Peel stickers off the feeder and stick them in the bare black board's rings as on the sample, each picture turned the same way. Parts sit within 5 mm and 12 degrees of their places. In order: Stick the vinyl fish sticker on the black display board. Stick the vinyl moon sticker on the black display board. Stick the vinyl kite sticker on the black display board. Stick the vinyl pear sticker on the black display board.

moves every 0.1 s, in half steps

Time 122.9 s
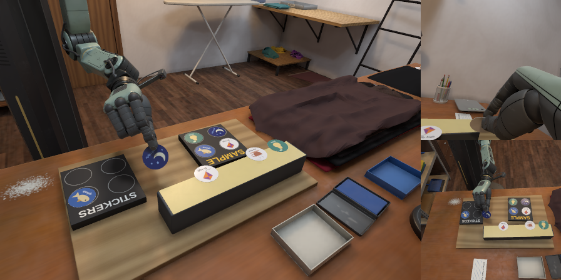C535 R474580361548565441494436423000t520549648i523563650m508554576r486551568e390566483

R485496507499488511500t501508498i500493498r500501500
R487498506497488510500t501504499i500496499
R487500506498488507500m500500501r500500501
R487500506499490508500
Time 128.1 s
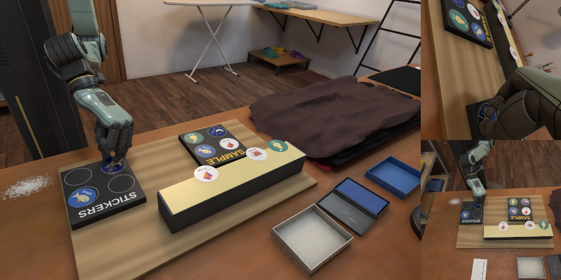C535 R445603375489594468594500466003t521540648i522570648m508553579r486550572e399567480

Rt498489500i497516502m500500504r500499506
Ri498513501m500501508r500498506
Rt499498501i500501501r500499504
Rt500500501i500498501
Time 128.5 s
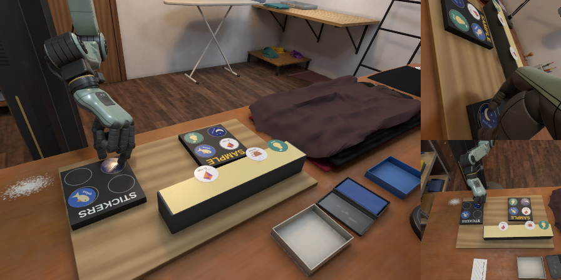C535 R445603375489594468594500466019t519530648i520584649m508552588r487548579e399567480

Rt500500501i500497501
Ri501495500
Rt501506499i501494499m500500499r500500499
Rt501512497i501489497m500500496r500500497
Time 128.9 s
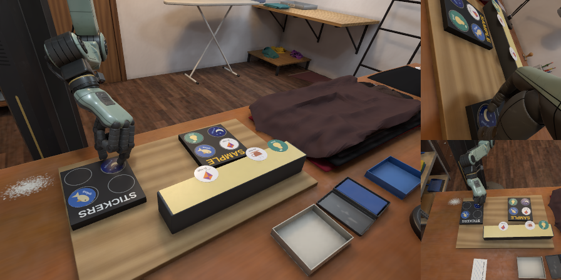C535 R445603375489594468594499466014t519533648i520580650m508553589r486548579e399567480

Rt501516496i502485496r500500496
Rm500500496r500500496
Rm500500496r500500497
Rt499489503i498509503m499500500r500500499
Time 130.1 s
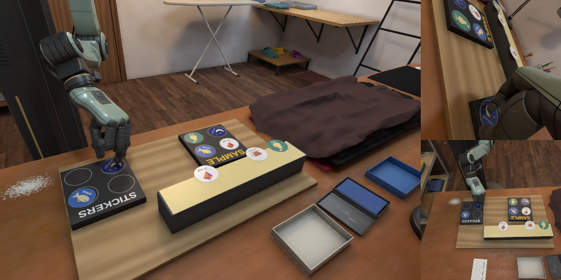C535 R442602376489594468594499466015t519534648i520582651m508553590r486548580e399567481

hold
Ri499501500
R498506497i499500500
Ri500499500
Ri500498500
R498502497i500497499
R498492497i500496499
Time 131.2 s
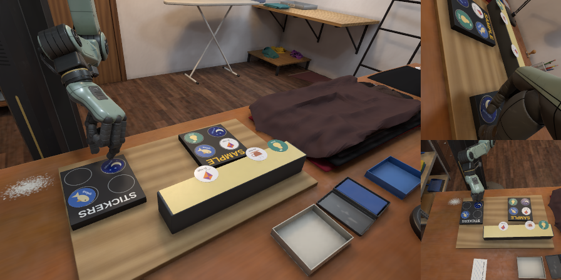C535 R439600377484594469594505466012t519534648i520578650m508553590r486548580e399567481

R500512500502500509500
R502512499502500506500
hold
R500498500
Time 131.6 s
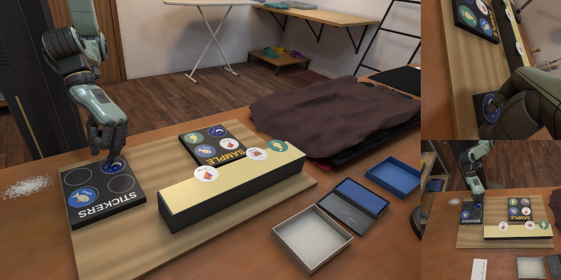C535 R439602377480593470594509466012t519534648i520578650m508553590r486548580e399567480

R499494498
R496494488
R495500481
R497508487
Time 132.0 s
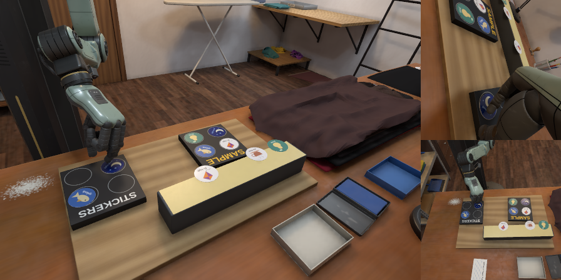C535 R438602375480594471594509466012t519534648i520578650m508553590r486548580e400567478

R500508497
R501504502
hold
Ri500501500
hold
R501496502
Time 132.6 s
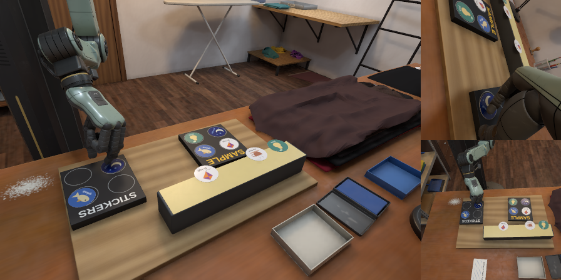C535 R438602375481593470594508466012t519534648i521577650m508553590r486548580e400567478

R503470500
R512444496500500497500
R528440493500498487500
R541452488500496477500
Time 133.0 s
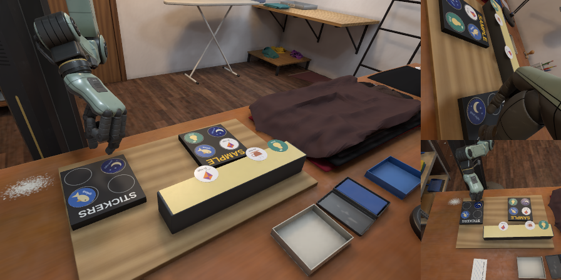C535 R442592374485594470594504467012t519534648i521578650m508553590r486548580e401567474

R553470483499496470500
R558486483498494466500
R558490483497494464500
R559492481497496464500
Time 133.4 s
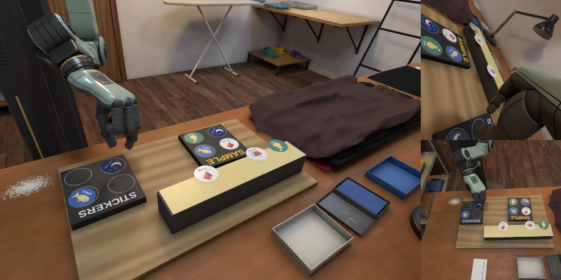C535 R455588370509595469594481471012t519534648i521578650m508553590r486548580e402568471

R560494483496498462500
R559494484496498462500
R559496484496498462500
R559496484496500462500
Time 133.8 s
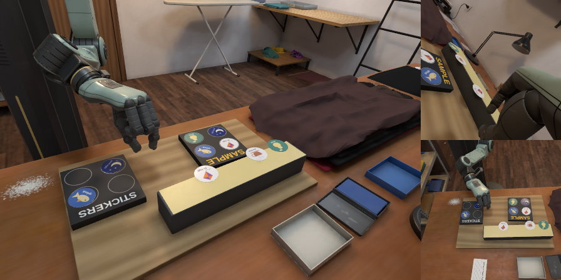C535 R470586366535588467585455473012t519534648i521578650m508553590r486548580e402568470

R559496484493500462500
R559498484493500462500
R559500484494502464500
R556504484494502467500
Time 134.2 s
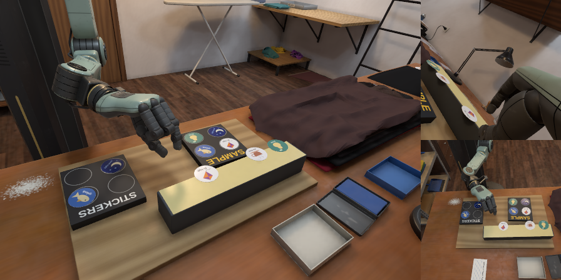C535 R484584363558573464570433475012t519534648i521578650m508553590r486548580e402568468

R550520486495502474500
R538530490497502480500
R519520495
hold
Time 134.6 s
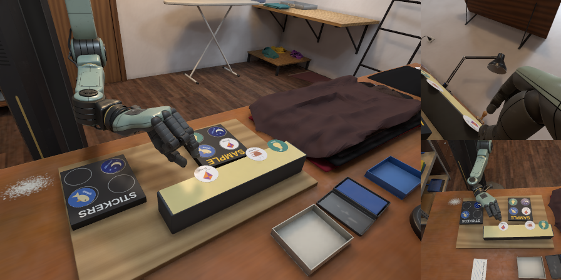C535 R493588360568563462558423476012t519534648i521578650m508553590r486548580e403568465

hold
R503514500
R509528498
R513530497
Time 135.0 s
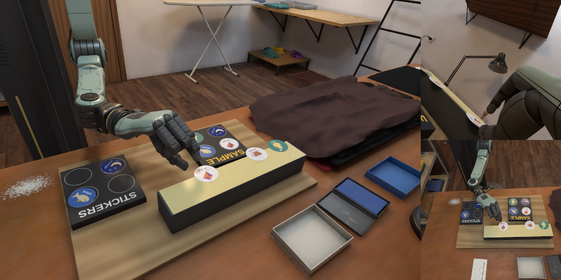C535 R494591360568563462558422476012t519534648i521578650m508553590r486548580e404568464

R512526496t500501500i500499500
R513516497t500504500i500496500
R515506496i500495500
Rt500504500i500495500
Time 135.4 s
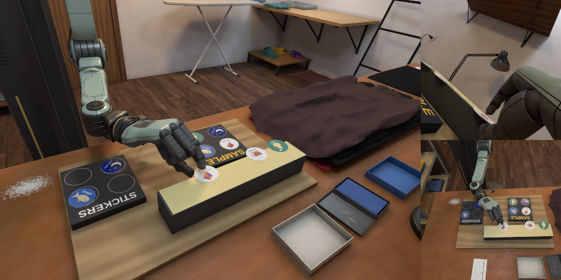C535 R497595359568563462558422476008t519537648i521575650m508553590r486548580e405568462

R502500499t500504500i500495500
R498498501i500495500
Rt500503500i501495500
R498498501t500504500i501495500
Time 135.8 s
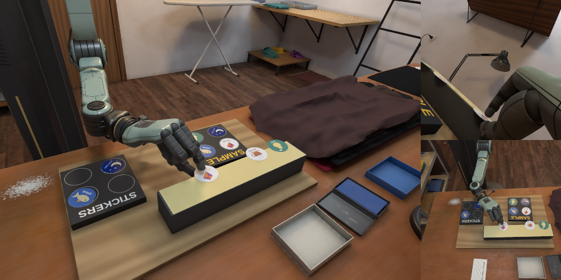C535 R497594359568563462559423476001t519541648i522569650m508553590r486548580e405568462

Ri501495500
R500498500t500504500i500495500
R498498501t500504500
R498498501t500499500i500498499
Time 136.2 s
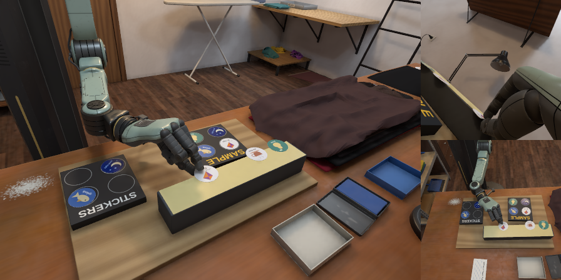C535 R497594359568563462559423476000t519545649i522564651m508553590r486548580e405568462

Rt500504499i501494498m500500499r500500499
Rt501510497i502489496m500499496r500500496
Rt502516495i502490496
R502500499497500500500t502513496i501498499m500500496r500500496
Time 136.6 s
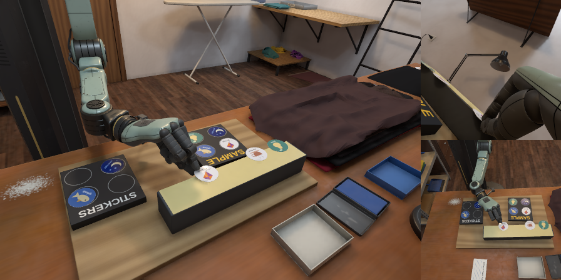C535 R496594359567563462559423476000t518545649i524553647m508552587r486549576e405568462

R506496498t502509498i500501500m500500496r500500497
R508490501498500504500m500500496r500501497
R508480501495500509500m500500497
R506470501491500512500m500500499
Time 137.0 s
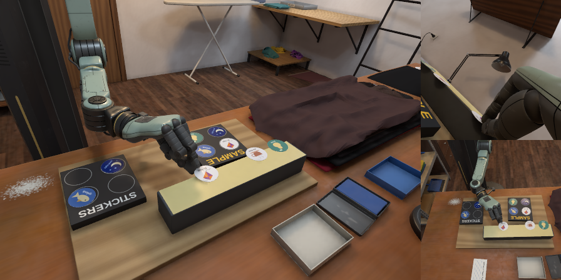C535 R497592360565564460561424478000t516543649i524553647m508552582r486549573e404568463

R493460501501504507500
R476454501511508501500t505508499i499505502m500500502r500500502
R458468498520512497500m500500503r500499503
R445486492526516495500m500500503
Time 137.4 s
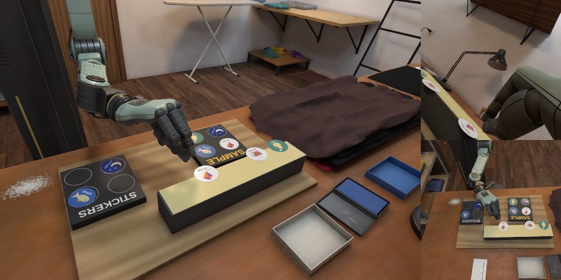C535 R492584360561569461562427469000t515545649i523558649m508552583r486549574e403568466

R443498489529518495500t504504499i499503501m500500503r500500503
R443502489531516494500t504503500i499503501m500500504r500500503
R440502489531516491500t504504499i499502500r500500503
R440502489531516491500t504508498i500496499m500500499r500500499
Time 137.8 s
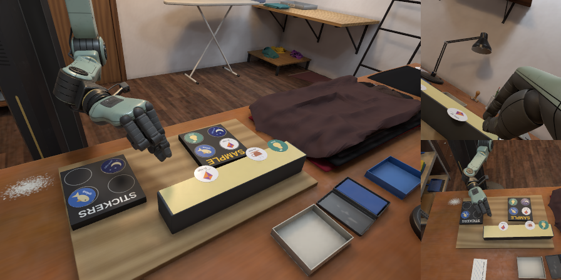C535 R479584357561573470552434445000t516547649i522561650m508552588r486549578e402568470

R440502489528516491500t504506498i501497499m500500497r500500497
R437504488530516489500m500500496
R437504488530516486500t503505499m500500497r500501497
R437504488529514488500t503505499
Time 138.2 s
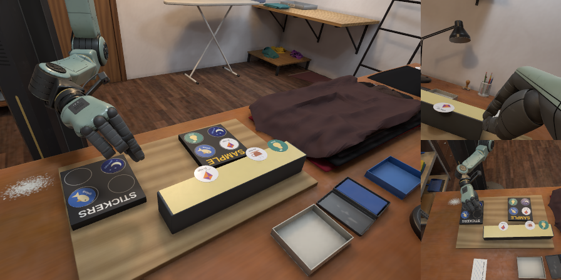C535 R465584355565573480538445426000t517548649i523561650m508552584r486549575e402568471

R436506490527512486500t503504499
R439514490526512485500m500500499
R458534492517510489500i500498499
R479548496509504495500
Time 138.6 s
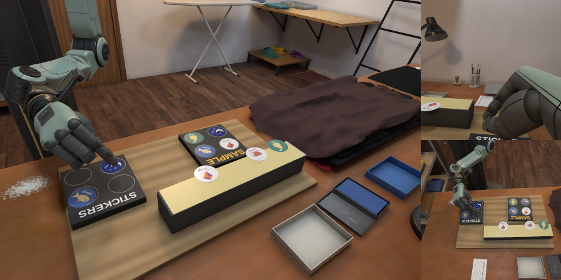C535 R452588353571569487526457414000t517547649i523561650m508552583r486550574e403568471

R494534499
hold
hold
hold
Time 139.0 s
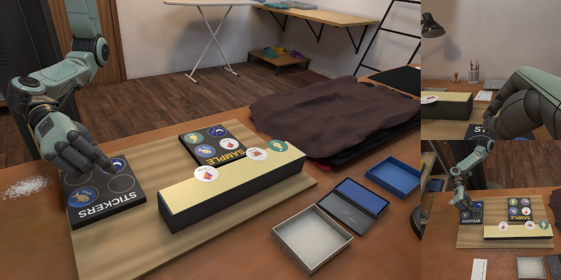C535 R452593353572569488526458413000t517548649i523562650m508552582r486550574e403568470

R527486512496514498500t502501499i501500500
R553472519493526495500t502495499i499507501m500500503r500499502
R553470522492526496500t502487500i498516501m500500506r500499505
R542476518493522498500t501486500i498516500m500500507r500499506
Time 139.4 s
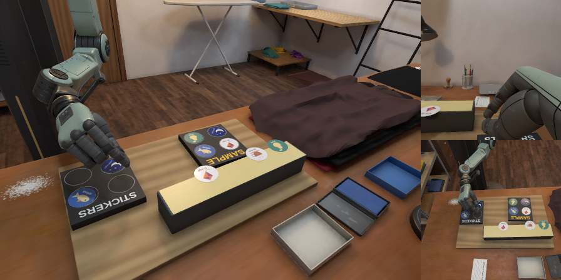C535 R460588356570567475512454412000t519543648i522569651m508552585r487549576e401567480

R537480514495520497500
R536482513495516497500t500496500i499504500
R529488510496512498500
R519492508496508498500
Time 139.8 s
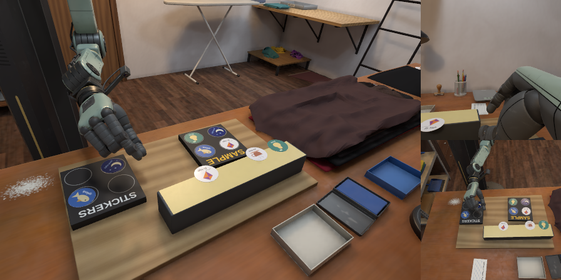C535 R467584358567565464500451413014t519533648i521579651m508552590r487549580e396566485

R515494506498506497500
R515496506499508498500t501501501
R514496504497508500500
R515494506497506500500
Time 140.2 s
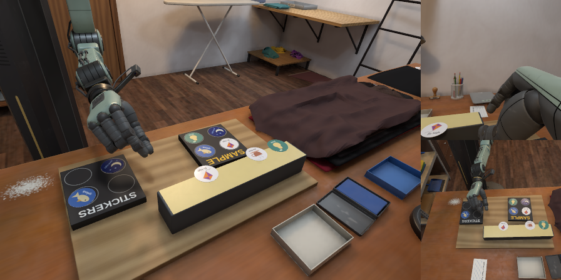C535 R470583359566563459495449414013t519534649i521579651m508552590r487549580e394566485

R518494506499506498500t500501500
R517496505499508498500
R515494506497508500500
R515494506497506500500
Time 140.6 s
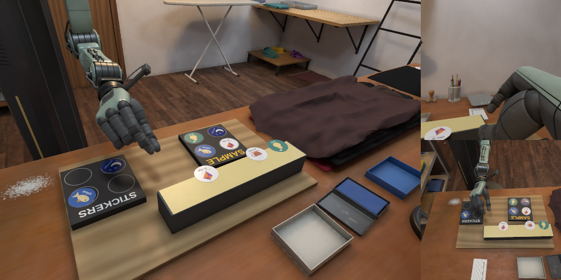C535 R474582360564562454490448415013t519534649i521579651m508552590r487549580e392566484

R518498506499506498500
R519498505497508500500
R518498506497508500500
R518498506497508500500
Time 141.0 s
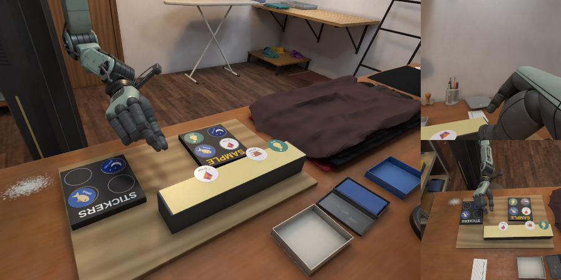C535 R478581362562561450485447417012t519534649i521579651m508552590r487549580e391566482

R518498506496510498500
R518498506496510498500
R518498506499508498500
R521498507497508500500
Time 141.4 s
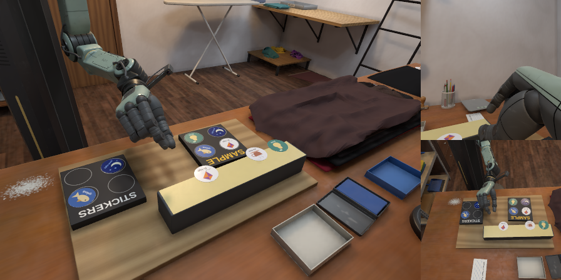C535 R482581363559559444479445419012t519534649i521579651m508552590r487549580e390566479

R533502510494516499500
R548506516493522498500
R558508518492524499500
R566514519492528499500
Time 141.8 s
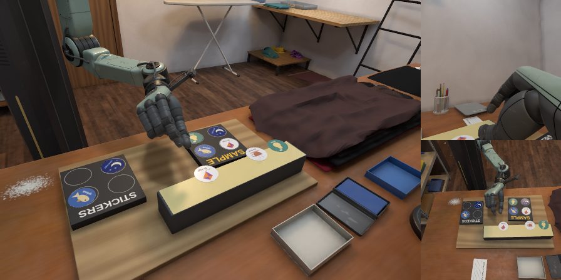C535 R491581366550555433466441427012t519534649i521579651m508552590r487549580e396567471

R569520520492530499500
R557532514493526501500
R539538505496518501500
R519526498498508501500
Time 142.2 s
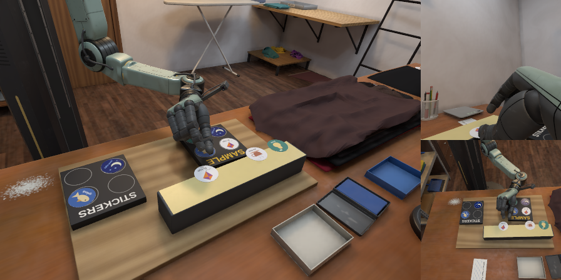C535 R503587368536550421452437439012t519534649i521579651m508552590r487549580e414567462

hold
hold
hold
R500514497
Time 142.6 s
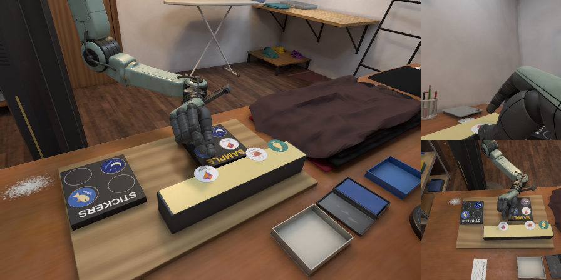C535 R503588368535550421452437439012t519534649i521579651m508552590r487549580e415567462

R500528490
R499528488
R497524487t500503500i500498500
R498516484t500506500i500494500
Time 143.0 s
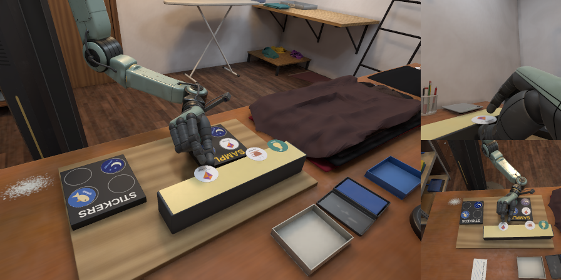C535 R503594365535550421452437439012t519535649i521579651m508552590r487549580e417567461

R498508484
R498502491501500502500t500506500i501494500
Rt500505500i501494500
R501498502t500505500i501494500
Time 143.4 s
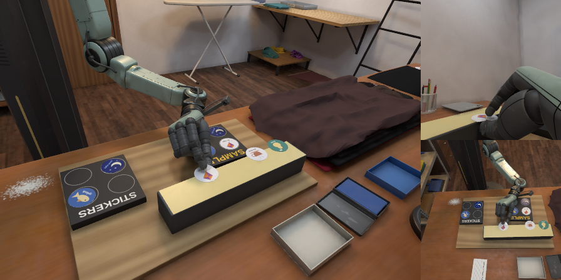C535 R503595363535550421453437439001t520542649i521571651m508552590r487549580e417566460

R500498503t500505500i501494500
Rt500505500i501494500
R500498500t500506499
R500498500t500506498i500493498m500500499r500500499
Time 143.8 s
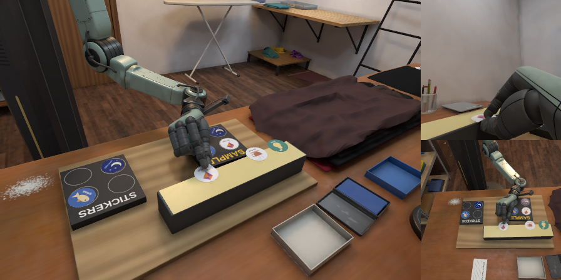C535 R503595364535550421453437439000t519546649i522567652m508552590r487549580e417566461

Rt501510496i502488495m500500496r500500496
Rt502511496i502487495
Rt502506498i501493497m500500496r500500496
Rt502504499i501494498m500500496r500500497
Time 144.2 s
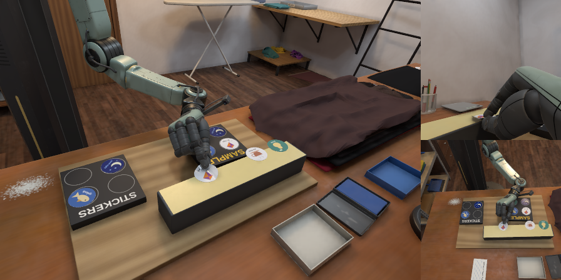C535 R503595363535550421453437439000t519549648i522564650m508552586r487549576e417566460

R500498503m500500496r500500497
Rt502506498i501493497m500500496r500501497
R499496498502500499500i501492498m500500496r500501497
R496492495503500495500t501507498m500500496r500501497
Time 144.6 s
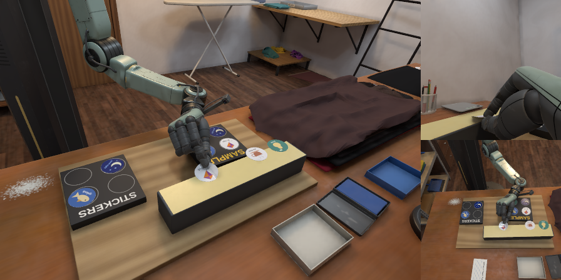C535 R503594364535551421452437439000t520549648i522564650m508552580r486549572e417567461

R495482497505500491500i501492497m500500496r500501497
R493470498507500489500t501508498i501491497m500501497r500501497
R483458501507496499500t501507498i501494498r500501498
R470452501506492513500t501505498i501494498
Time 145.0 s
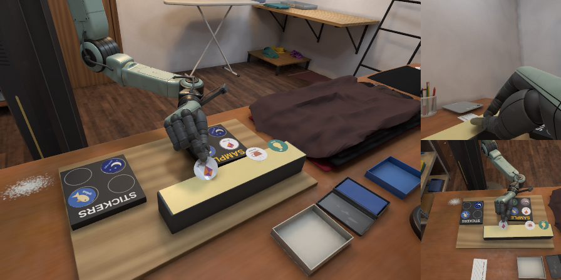C535 R501588363538553424451442435000t519549648i522563650m508553576r486551568e413567462

R458468498504490525500m500500501
R448488492504488530500t501506498r500500501
R445496492505486532500t501508498i501492498
R445498492505486532500t501509497i501491497m500501499r500501500
